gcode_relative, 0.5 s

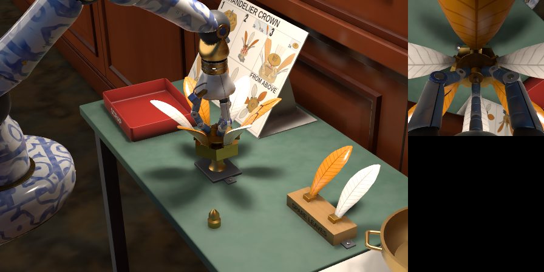R 560 -58 917, 0 0 -100, -4 100 0, 22, tips 0 -20 146, 17 9 146, -16 9 146. Base. Camera -54 -1323 1694, 36 79 -49, 90 -44 -4

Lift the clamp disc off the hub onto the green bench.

G91 G1 X0.4 Y0.1 Z10.8 A0.0 B0.0 C0.0 S7.5
